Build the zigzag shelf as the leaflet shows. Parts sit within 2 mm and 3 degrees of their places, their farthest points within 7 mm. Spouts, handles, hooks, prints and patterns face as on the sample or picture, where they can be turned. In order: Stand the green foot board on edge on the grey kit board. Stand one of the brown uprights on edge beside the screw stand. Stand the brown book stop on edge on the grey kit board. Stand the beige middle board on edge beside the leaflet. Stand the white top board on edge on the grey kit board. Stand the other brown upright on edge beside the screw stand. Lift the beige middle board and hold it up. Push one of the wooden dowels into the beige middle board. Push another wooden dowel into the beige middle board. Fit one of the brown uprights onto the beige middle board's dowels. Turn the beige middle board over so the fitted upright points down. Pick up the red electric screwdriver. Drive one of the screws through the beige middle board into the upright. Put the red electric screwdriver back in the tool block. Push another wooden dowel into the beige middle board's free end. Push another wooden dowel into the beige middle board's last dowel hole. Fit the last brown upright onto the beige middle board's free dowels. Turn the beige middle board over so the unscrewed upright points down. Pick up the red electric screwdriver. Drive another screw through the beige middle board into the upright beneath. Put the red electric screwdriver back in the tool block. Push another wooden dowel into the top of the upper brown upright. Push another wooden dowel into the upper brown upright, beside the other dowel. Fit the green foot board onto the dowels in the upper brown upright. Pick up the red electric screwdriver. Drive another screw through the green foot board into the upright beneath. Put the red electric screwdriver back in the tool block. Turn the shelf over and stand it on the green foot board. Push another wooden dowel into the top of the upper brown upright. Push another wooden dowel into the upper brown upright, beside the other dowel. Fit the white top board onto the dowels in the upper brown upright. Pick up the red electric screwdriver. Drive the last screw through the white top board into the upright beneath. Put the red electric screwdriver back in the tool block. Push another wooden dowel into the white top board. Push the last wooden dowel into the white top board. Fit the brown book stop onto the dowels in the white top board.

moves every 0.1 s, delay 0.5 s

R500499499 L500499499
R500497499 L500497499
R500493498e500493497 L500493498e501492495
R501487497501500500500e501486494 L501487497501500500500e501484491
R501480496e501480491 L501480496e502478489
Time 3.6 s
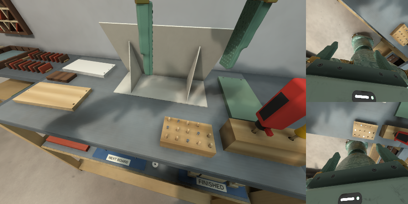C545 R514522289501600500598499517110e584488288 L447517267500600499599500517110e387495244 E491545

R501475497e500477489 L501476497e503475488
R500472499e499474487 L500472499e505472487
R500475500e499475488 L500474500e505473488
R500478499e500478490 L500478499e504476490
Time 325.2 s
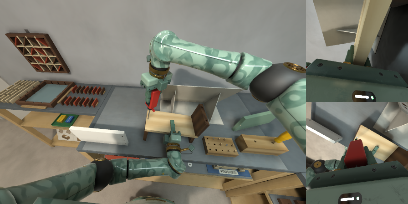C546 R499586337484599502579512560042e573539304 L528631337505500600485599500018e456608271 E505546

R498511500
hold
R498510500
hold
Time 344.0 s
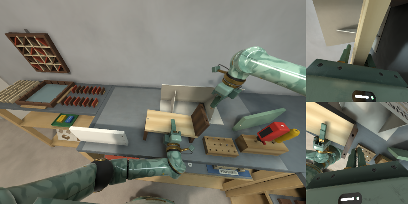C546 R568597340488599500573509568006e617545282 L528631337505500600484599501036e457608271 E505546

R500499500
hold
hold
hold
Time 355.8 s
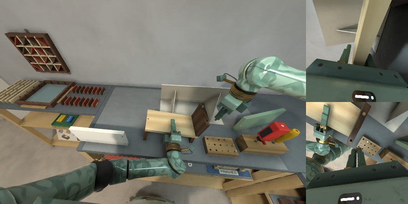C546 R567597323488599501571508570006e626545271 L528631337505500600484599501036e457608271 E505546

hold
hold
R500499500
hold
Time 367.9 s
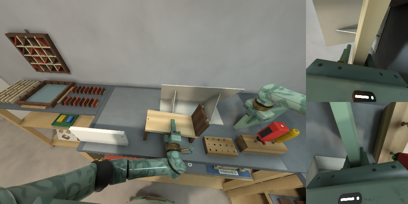C546 R636631343513599503525500403018e625552272 L527631337505500600484599501036e457608271 E505546

R500497500
R499491500501499498500
R499482500502499497500
R498468499503498498500
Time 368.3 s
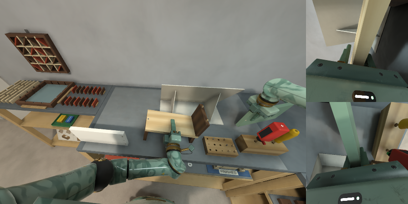C546 R636628343513599503525500403018e625551271 L527631337505500600484599501036e457608271 E505546

R496457499503497499500
R495448499504496498500
R495443500505495498500
R495440500505495499500e507476489
R495441500504495499500
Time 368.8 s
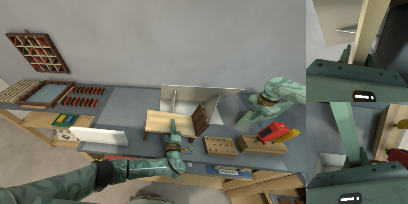C546 R635623343515599505526501403018e627548269 L527631337505500600484599501036e457608271 E505546

R494446500506494498500
R492453500508492497500
R490466500510489495500
R487478501512487493500
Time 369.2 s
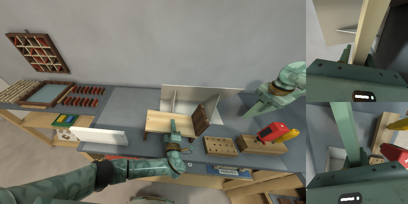C546 R634602343515598512532507405018e631540263 L527631337505500600484599501036e457608271 E505546

R484489501513485493500
R484494501514484492500
R484497501515483492500
R483497500516483492500
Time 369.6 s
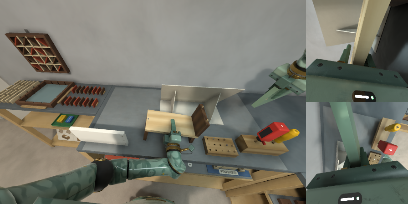C546 R631581343515596522541514410018e634535258 L527631337505500600484599501036e457608271 E505546

R482496500515483492500
R481496500514483490500
R480496499512483488500
R480496499511484487500
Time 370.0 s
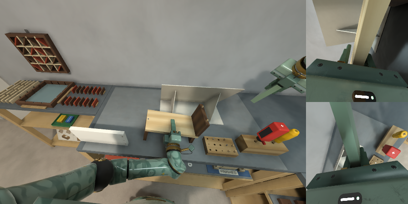C546 R624577344516587547566526429018e637537249 L527631337505500600484599501036e457608271 E505546

R480497499511485486500
R479497498511485484500
R479496497510485484500
R478496498509485483500
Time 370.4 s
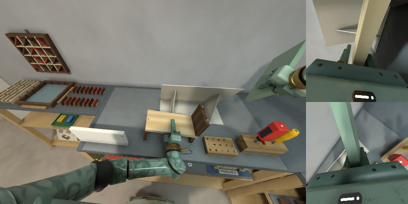C546 R617576344513574566583528452018e639539241 L527631337505500600484599501036e457608271 E505546

R479496498509486482500
R478497497509487482500
R478496497508488481500
R477496497507489480500
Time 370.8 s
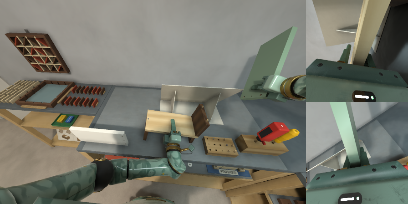C546 R608575344510561579596515477018e640541237 L527631337505500600484599501036e457608271 E505546

R477496497507489480500
R477497497508489481500
R477497497508490481500
R477496497507491481500
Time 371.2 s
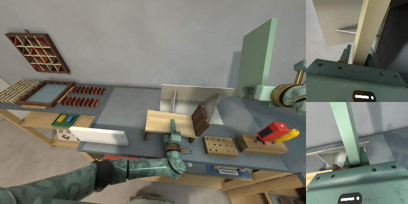C546 R598574342506546588599487500018e640542237 L527631337505500600484599501036e457608271 E505546

R477496497507492480500
R477498496508492480500e497503514
R476501496509492480500
R475506497509493480500
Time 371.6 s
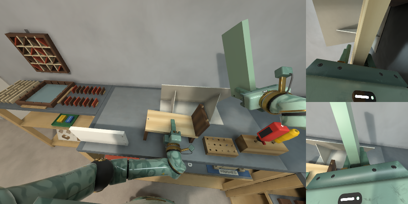C546 R589573341503537593591461512018e639544241 L527631337505500600484599501036e457608271 E505546

R474516497509494479500
R473524496509494479500
R471529496510494480500
R471531496510495480500e482526528
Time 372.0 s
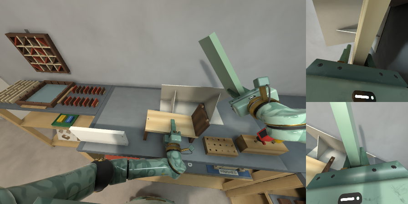C546 R579573340500525597573434517018e638546247 L528631337505500600484599501036e457608271 E505546

R472531496510496482500e482526526
R475527496509496484500e482522522
R481520496506497489500e487516515
R488512497504498493500e491510509
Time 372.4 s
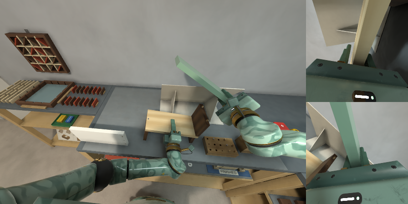C546 R566582338496511599543410511018e633554257 L527631337505500600484599501036e457608271 E505546

R494505499e497507502
R498500500501499500500e499502500
R500498500
hold
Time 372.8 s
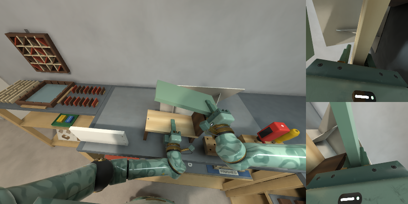C546 R557594336492500600521402502018e625563266 L527631337505500600484599501036e457608271 E505546

hold
hold
hold
R499502497501500501500
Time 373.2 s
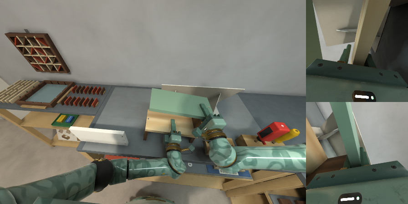C546 R554596336490498599515401500018e624565267 L527631337505500600484599501036e457608271 E505546

R498507494502500500500
R498509495
R498509498
R499507500
R499505500
R499504499
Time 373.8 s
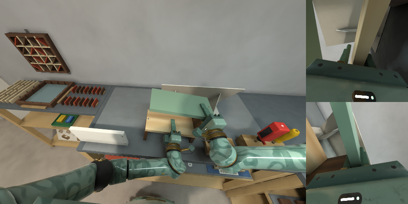C546 R554597335490498599515401500018e624566267 L527631337505500600484599501036e457608271 E505546

R499503499
R499503499
hold
hold
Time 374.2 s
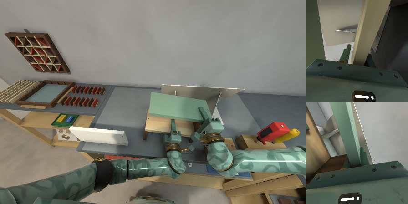C546 R554601334490497599514401499018e623568267 L527631337505500600484599501036e457608271 E505546

R499504499
R499506499
R499508500
R499509500
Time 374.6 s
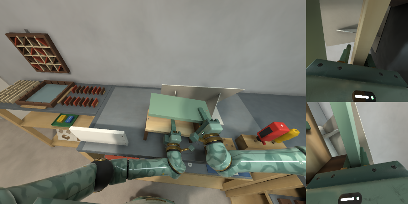C546 R554602335490497599514401498018e622569268 L527631337505500600484599501036e457608271 E505546

R499510500
R499511500
hold
hold
R499512500
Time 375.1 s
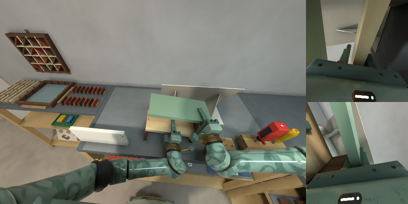C546 R553602335490497599514401498018e622570268 L528631337505500600484599501036e457608271 E505546

R499513500
R500514500
hold
hold
R500510499
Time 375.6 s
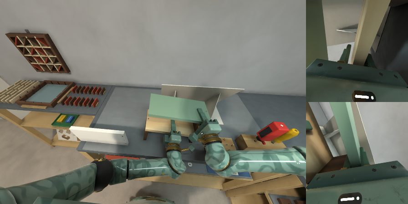C546 R553603335490497599515401498018e622570268 L528631337505500600484599501036e457608271 E505546

R501507499
R501504499
R501502499500500500520e500497502
R501501499e500497502
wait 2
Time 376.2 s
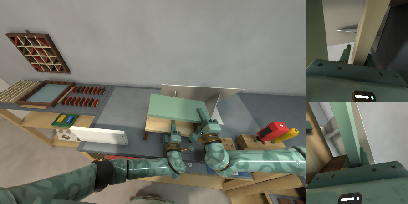C546 R553603335490497599515401499018e622570268 L528631337505500600484599501036e457608271 E505546

hold
hold
hold
hold
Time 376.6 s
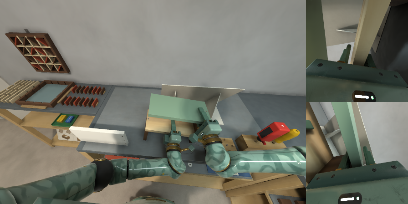C546 R553603334490498599515401499038e622569268 L527631337505500600484599501036e457608271 E505546

R500500500
R501500500
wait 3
R500500494
R500500488 L500500500500500500494
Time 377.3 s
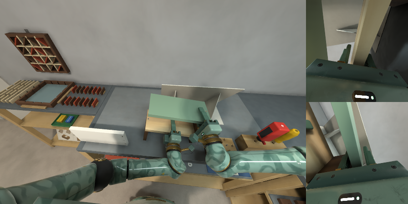C546 R553603335490497599515401499038e622569268 L527631337505500600484599501036e457608271 E505546

R500501478
R501501469 L500499499500500500470
R501501463
R503501461e507504484
R509504464498500500500
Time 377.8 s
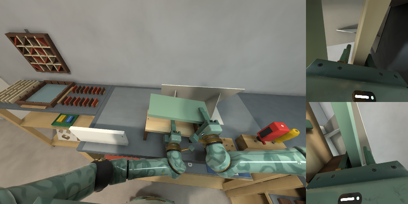C546 R554603333490497599515401499038e623570267 L528631337505500600484599501032e457608271 E505546

R518506471497500500500
R530511480494500500500
R540514488492500501500
R545516497489500502500
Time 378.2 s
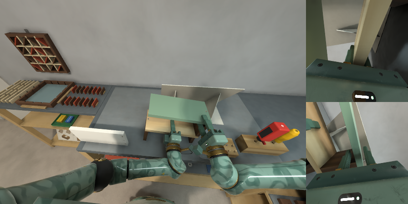C546 R554604320490497599515401499038e625572260 L528631337505500600485599501018e457608271 E505546

R547517505486500502500
R544517514482500501500
R539515522479501502500
R530510529476501503500
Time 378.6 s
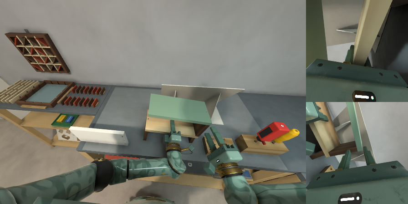C546 R567608309490506599515401507038e633565248 L528631337505500600485599501018e457608271 E505546

R523505532476501505500
R519493525480502509500
R518483515485505512506
R520475505489510515500
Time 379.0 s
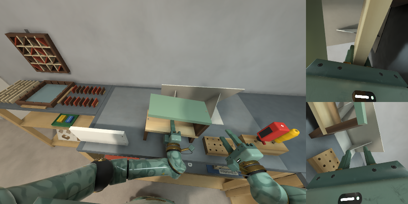C546 R583615313490526596516405528038e639551236 L527631337505500600485599501018e457608271 E505546

R522471499491513518507
R520473497490515519500
R518477499487516519506
R514482502483517517500
